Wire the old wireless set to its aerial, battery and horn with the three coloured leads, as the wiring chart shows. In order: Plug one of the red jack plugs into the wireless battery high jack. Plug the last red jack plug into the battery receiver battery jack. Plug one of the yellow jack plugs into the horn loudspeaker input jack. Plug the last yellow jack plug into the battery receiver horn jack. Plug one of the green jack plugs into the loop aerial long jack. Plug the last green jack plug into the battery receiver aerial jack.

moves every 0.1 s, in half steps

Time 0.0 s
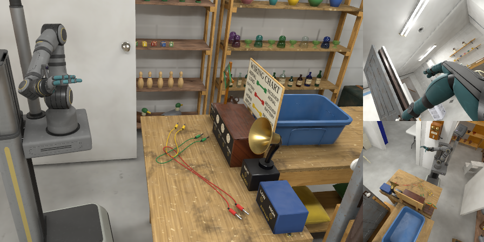C529 R415605500599490514508457410081t513490603i518589604m503590605e368591587

R502500500
Rm500499500
Ri498500500m500484499
Ri496500500m500463488
Ri496500500m501453468
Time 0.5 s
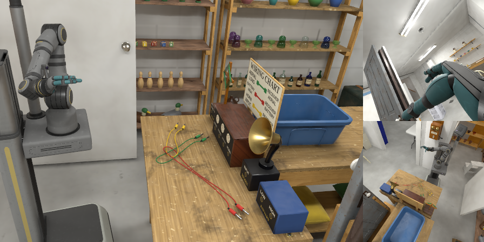C529 R415605500599490514508457410073t513490603i515589604m503562599e368591587

Ri497500500m502464463
Rm501484473
hold
Rm500498494
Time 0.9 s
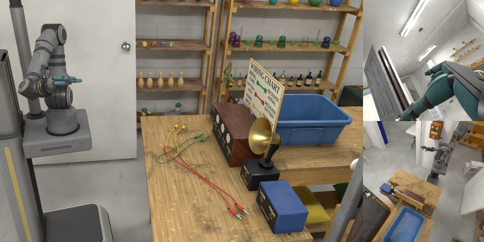C529 R415605500599490514508457410061t513490603i513589604m505537566e368591587

Rm500500496
B501497499
B504490497
B508481495
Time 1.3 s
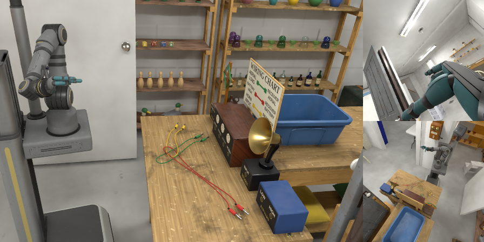C529 R416605498599490513507456410061t513489603i513589604m505537563e369591586

B512471492
B515462490
B518454487
B521447485
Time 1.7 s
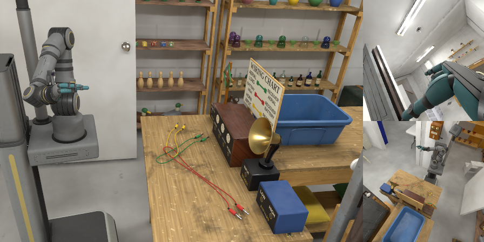C529 R424605485599490510505457410061t513489603i513589604m505537563e381591573

B523442484
B524438483
B525436482
B525435482
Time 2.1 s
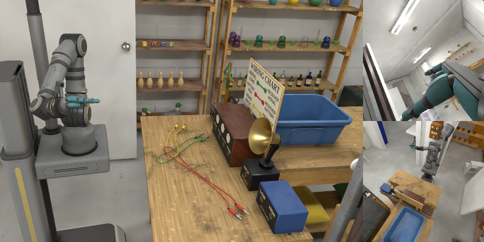C529 R440605458599490505500457410061t513489603i513589604m505537563e399591551

B525436483
B524438483
B523442484
B520448486
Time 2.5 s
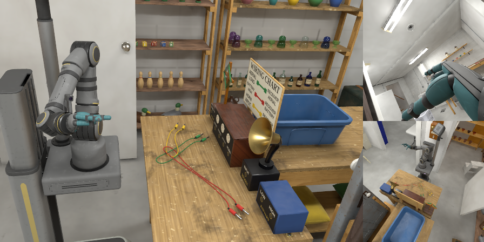C529 R453605433600490500496457410061t513489603i513589604m505537563e416591528

B518455488
B515463490
B511471492
B507481494
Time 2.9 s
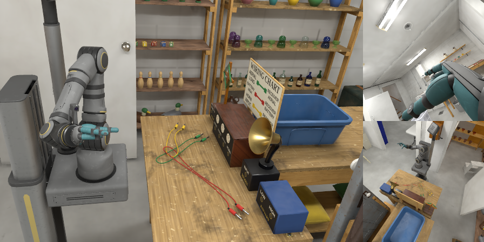C529 R459605418599490497493457410061t513489603i513589604m505537563e427591513

B504491497
hold
hold
hold
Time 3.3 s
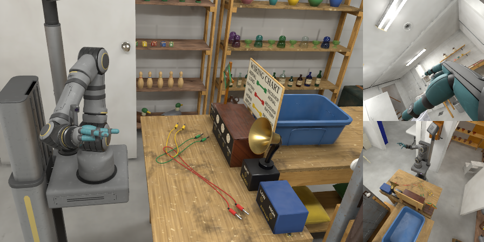C529 R460605417599490497493457410061t513489603i513589604m505537563e428591510

hold
R506500500t500502500i500499500
R508500499t500507501i500494501
R508500499t500512501i500488501
Rt500515501i500485501
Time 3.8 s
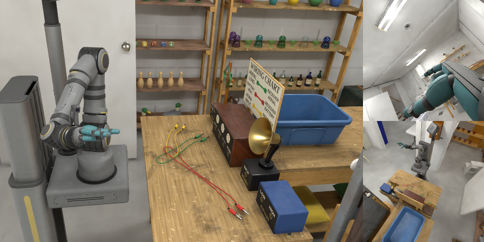C529 R460605417599490497493457410051t513496604i513582605m505537563e428591511

Rt500513500i500486500
Rt500512500i500487500
Rt500513500i500488500
Rt500512500i500489500
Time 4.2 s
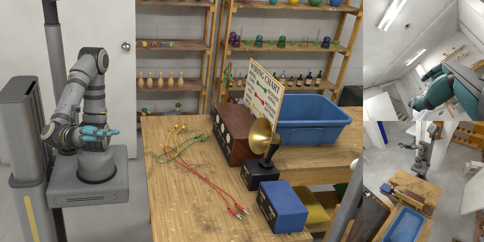C529 R460605417599490497493457410027t513512605i513565605m505537563e428591511

Rt500509500i500495500
Rt500502500i500496500
Rt500503500
Rt500506498i500491498m500500499
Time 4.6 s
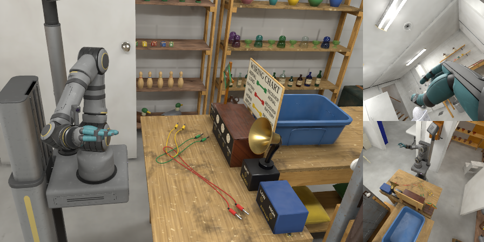C529 R460605417599490497493457410016t513519605i513559605m505537563e428591511

R504500500t500501500i500499500
R506500500t500506499i500494499
Rt499498501i499503501
Rt500499500
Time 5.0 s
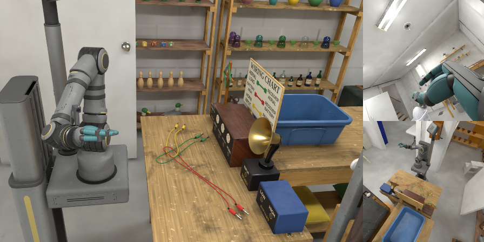C529 R461605417599490497493457410009t513523604i513554605m505537562e428591511

hold
hold
R506502498503498501500
R520516491510494504500
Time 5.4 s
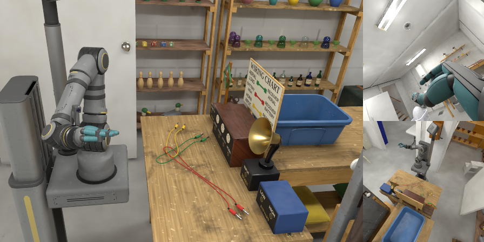C529 R461605417600490497494457410013t513522604i513557605m505537562e428591511

R548542480526488511500
R586578473544482523500e485490465
R625616472560478535500e482488451
R653650483570476549500e484488437
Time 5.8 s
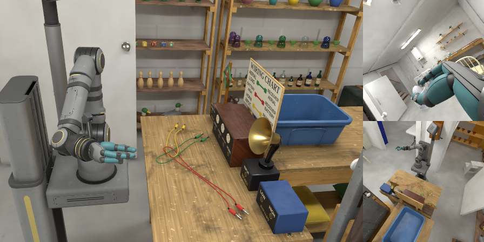C529 R476619413600503507508482402013t513521604i513557605m505537562e426589505

R671678504574476562500e498488427
R676694532568480574500e512490421
R667696556554484582500e528494423
R651684575532488582500e542498428
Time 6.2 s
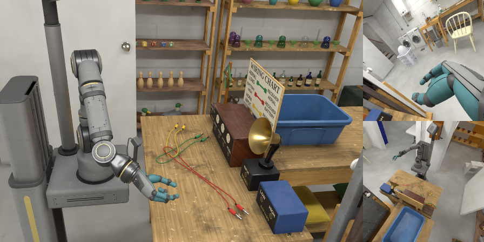C529 R504652419589536527518526405013t513521604i513557605m505537562e428587492

R630660582515492576500
R609630584498494564500
R589598578489496550500
R568568565484496535500
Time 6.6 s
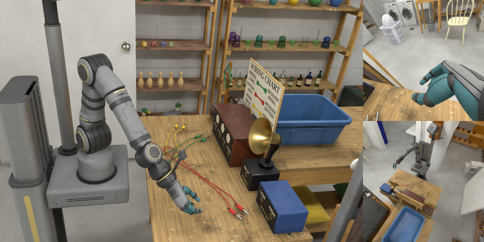C529 R522675432570565530511532406013t513521604i513557605m505537562e436588482

R547542545485498521500
R528522525491498510500
hold
hold
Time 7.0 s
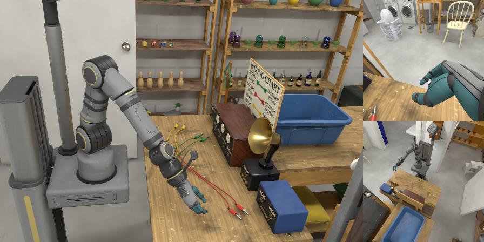C529 R526679436565571527510528404013t513521604i513557605m505537562e441589481

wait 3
R500500500
hold
R498500501
hold
R500500500
hold
hold
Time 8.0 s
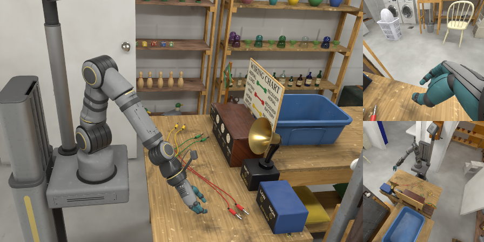C529 R526679436565571527510528404013t513521604i513557605m505537562e441589481

R508504510496506502500
R519506520494516502500
R536514539489530505500
R551520554484542504500
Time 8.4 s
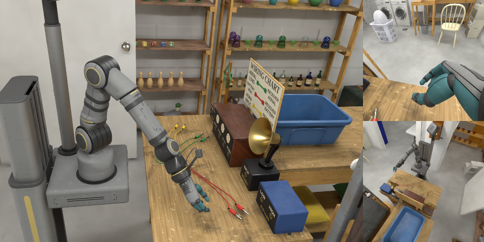C529 R528680439566572520502525403013t513521604i513557605m505537562e442589481

R562528570482552508500
R567534578480556510500
R571542581481558512500
R571548581482560514500
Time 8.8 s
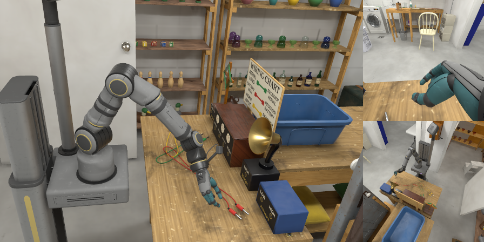C529 R541686451563577489467513406013t513521604i513557605m505537562e457595479

R567554578483558516500
R563556573485554515500
R548550558488544514500
R535538542491532510500
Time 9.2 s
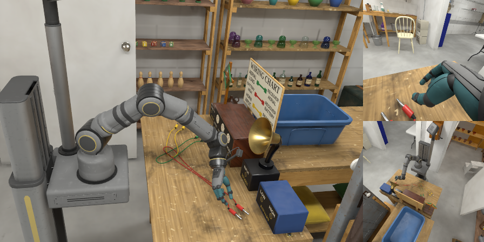C529 R551695462549580465440502420013t513521604i513557605m505537562e479612483

R520520522495518504500
hold
R503502501
hold
R499500498
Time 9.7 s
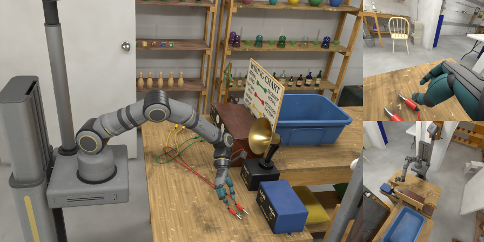C529 R552697464546580461436500423013t513521604i513557605m505537562e484618485

hold
R500502500
R503510501
R506522504
R509536507
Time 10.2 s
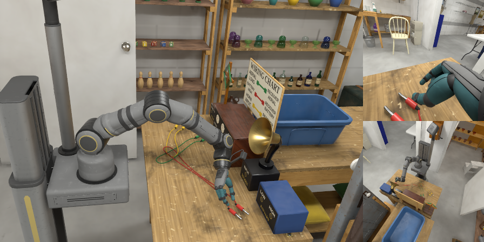C529 R553699465546580461436500423013t513521604i513557605m505537562e485619485

R512546508
R512550508
R509546505
R505540502
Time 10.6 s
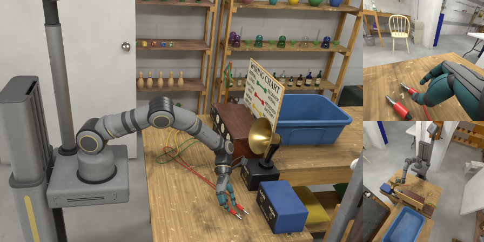C529 R554706466546580461436500424013t513521604i513557605m505537562e488625487

R504530498
R502522499
R502512499
R500506500
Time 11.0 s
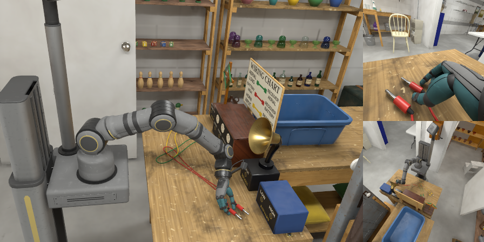C529 R555711466546580461436500423013t513521604i513557605m505537562e489628487

hold
Rt499499501
hold
hold
R500504500
R501502497i499501500
Rt498498500
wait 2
R500504500t499505500i500495500
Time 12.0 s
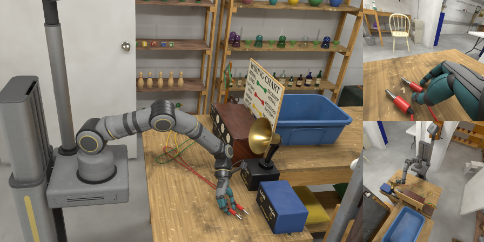C529 R555711466546580461436500423013t513522605i512557605m505537562e489628487

R500506500
Ri501494500
R500508500t500506500i501493500
R502510499t499506500
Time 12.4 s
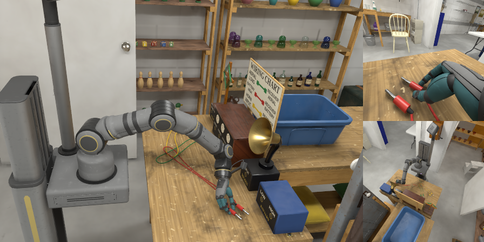C529 R555711466546580461436500423006t514526605i513552606m505537562e489628487

Ri500493500
R501510497t499505498i500493498
Rt500514495i502485494m500500498
Rt501522491i504478490m501500497
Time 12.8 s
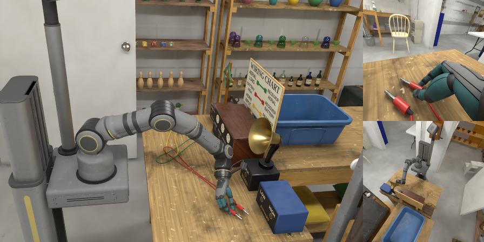C529 R555711466546580461436500424002t514528605i513550606m505537561e489628487

Rt501523490i504477489
Rt501523490i504476489m500500497
hold
R503506501m500500497
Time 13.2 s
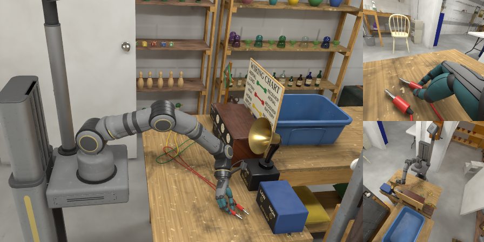C529 R555711466546580461436500424001t514530604i514550606m505537558e489628487

R502498499
R501482497
R500460496501498502500m500500498
R501442491500492500500t502519493i502478490m500500498
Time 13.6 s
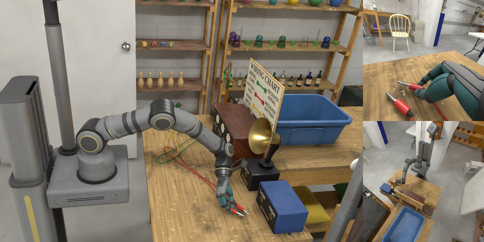C529 R555707466546580462436500423001t511530604i515550606m505537555e489627487

R504438483500480500500t503512496i501485494m500500498
R510448472500466500500t504509497i500487495m500500498
R515462459500452500500t505510497m500501498
R518478451500442500500i501488496
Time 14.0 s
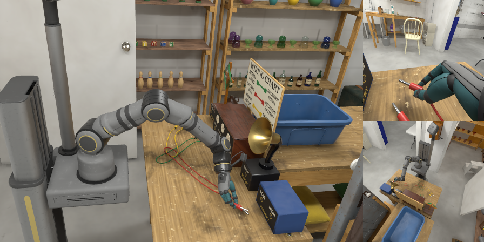C529 R557699461553580472453500412003t513528605i513549606m506538553e483617484

R521486448500436500500
R521492448500434500500t502513496i502488496
R521496448500434500500t502515495i503485494
R523502451501438502500t502518494i503483493
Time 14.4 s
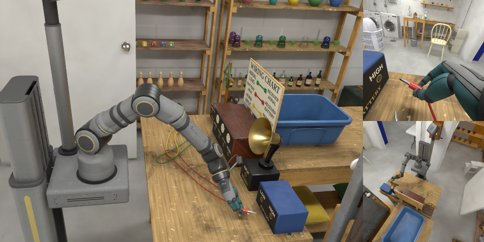C529 R561698454559580491485499401003t514528605i513549606m506538552e477610478

R526506459501444502500t502520493i504481492
R533510469502456499500t502522491i504479490
R541514483502470499500t502524490i504477489
R541514494502484499500i505477489
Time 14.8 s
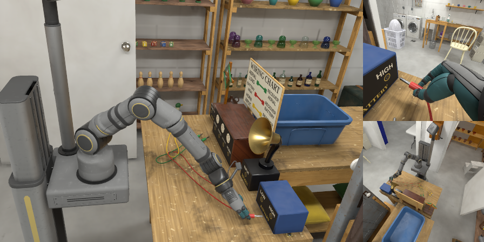C529 R567700449559580509514500401002t514529605i514549606m506538552e475610473

R537510500500492500500
R524506501t502520492i503480491
Rt501514495i502487495
Rt501511496i502489496
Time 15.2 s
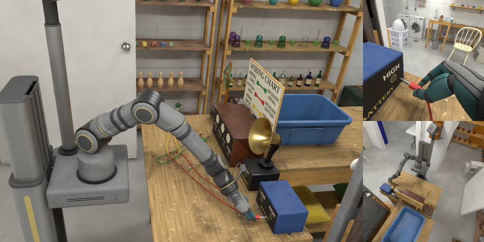C529 R571701449559581510516500401003t514528605i513549606m506538552e478613473

hold
hold
R504500500500490500500
R509500501500482500500
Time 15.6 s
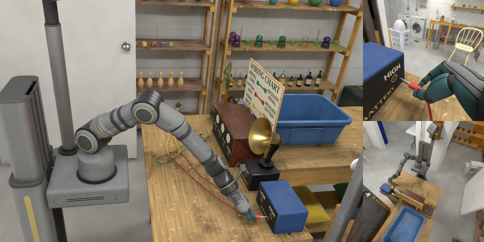C529 R571701449558580511519500402003t514528605i513549606m506538552e478613472

R510500498501480502500
R508500499501484502500
R509500501
R512498502
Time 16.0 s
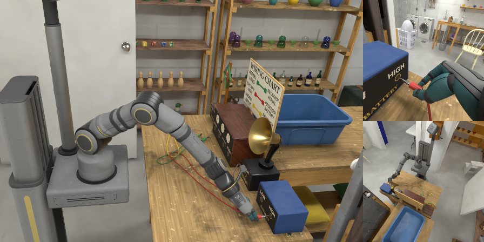C529 R572701449556581516527500404003t514528605i513549606m506538552e478613471

R514498503
R514498503
R514500503
R514500503
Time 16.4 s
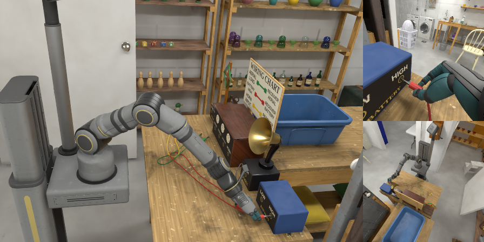C529 R575701449556581516527500404003t514528605i513549606m506538552e479615471

R512500502
hold
hold
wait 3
R505500502t500513496i502487495
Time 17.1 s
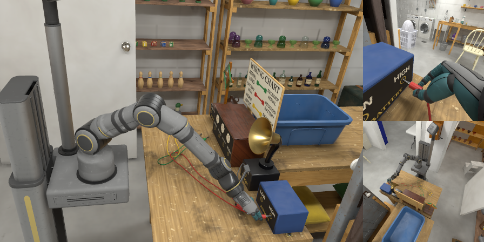C529 R576701450556581516527500404003t514528605i513549606m506538552e479616472

R509500505t500514496
R512500508i502486495
R514502507t501516494i502485494
R516502508t502519493i503482493
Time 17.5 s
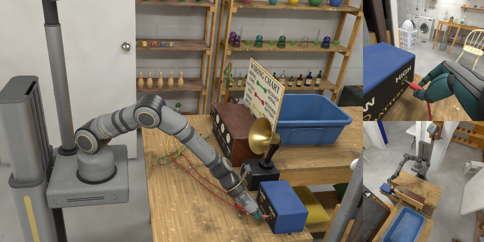C529 R577701450556581516527500404003t513528605i513549606m506538552e480616472

R520502511t503521492i504480491
R521502513t504523490i505477489
R519504514t504525489i505474487
R520504516t504527487i506472485
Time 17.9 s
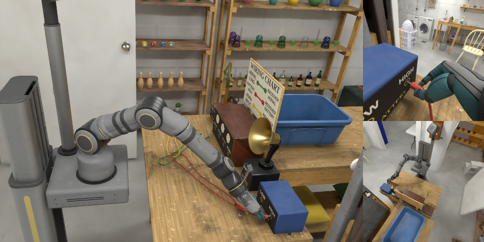C529 R579701450556581516527500404002t513529604i513549606m506538552e481618472

R523506519
R526506520t504527487
R528506521
R528506521
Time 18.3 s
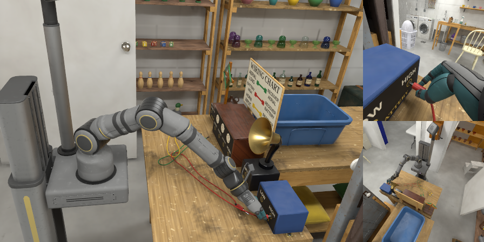C529 R580701451557581515526500403001t509531604i513551606m506538552e482619472

R527508519
R526508520
R522506517
R517504510
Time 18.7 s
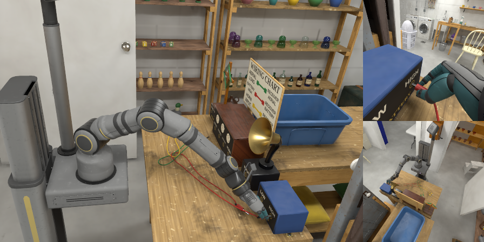C529 R582701451556581515526500403001t508531603i513551606m506538552e483620472

R510502502
R507502501
hold
hold
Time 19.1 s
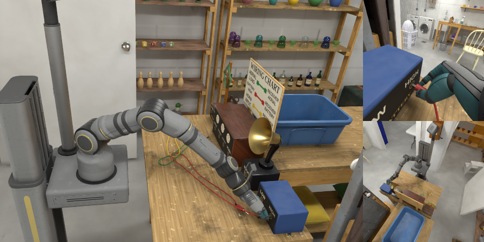C529 R582701451556581516527500404001t509531604i513551606m506538552e482620472

hold
Rt503514495i503484494
Rt499500500i500500501
Rt500499500i500501500
Rt501499500i500501500
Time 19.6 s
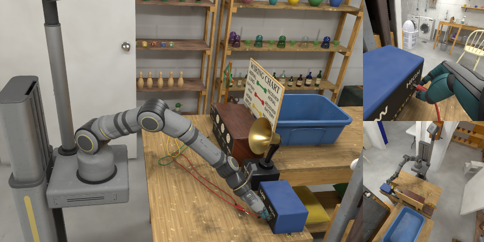C529 R583701451556581516527500404004t508529604i513554607m506538552e482620472

Rt501498500i500501499
Rt501498500i500501499
R500500500t502493500i500505499m500499504
Rt503493501i500505499m500499503
